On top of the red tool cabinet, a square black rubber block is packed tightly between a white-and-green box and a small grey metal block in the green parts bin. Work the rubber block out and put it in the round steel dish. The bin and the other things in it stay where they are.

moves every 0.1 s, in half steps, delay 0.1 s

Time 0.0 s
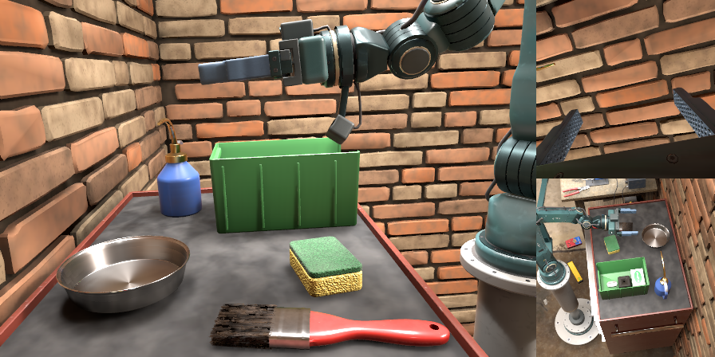C515 R483502375400509503497498400110

hold
R503502505490504496500
R508506515475508491493
R516510530454518486500
R521514546434526481495
R526516552421534480500
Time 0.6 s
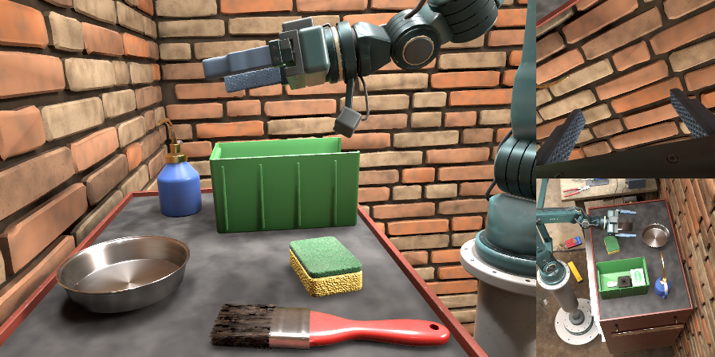C515 R485503380402517509487477404098

R529520555415538481494
R531522558413542481500
R533522559413544484495
R534524560414546485500
R534526560413548486495
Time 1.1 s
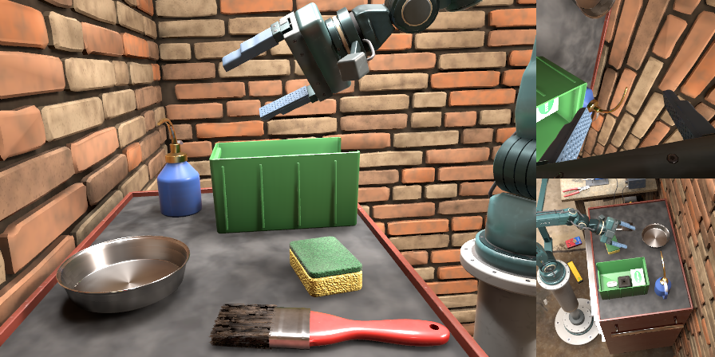C515 R492509394412543519453425454087

R534526560413550486500
R534526558417552488500
R533528556419554489500
R533528553423556490500
R533530553424558489500
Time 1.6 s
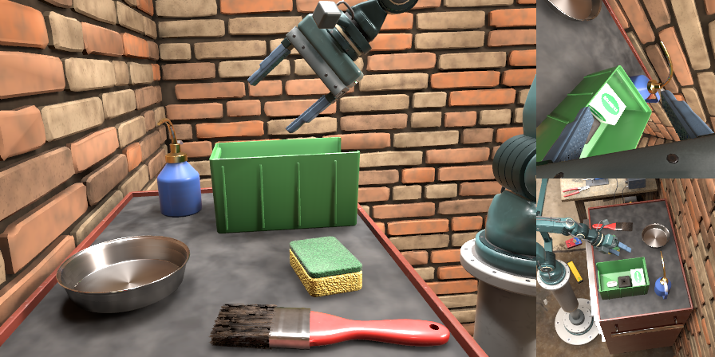C515 R501516409426565515443427537082

R533532553423560487500
R531534552421564486500
R530536548424566486500
R526534542431562487500
R519528530448548489500
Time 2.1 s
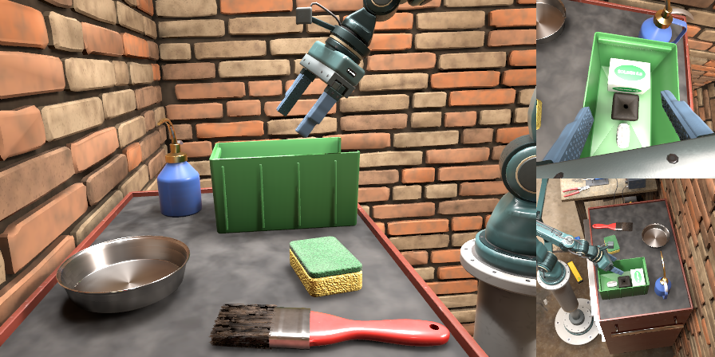C515 R509524421439580503476478595082

R512520519465534491500
R506510508484516494500
hold
R500500500500500500500
hold
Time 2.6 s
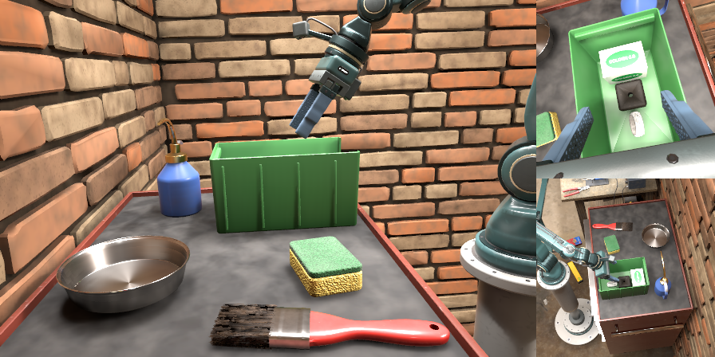C515 R511527425444583497495500600082

hold
R494512500
R489528501
R479552500
R473572500
R469586499
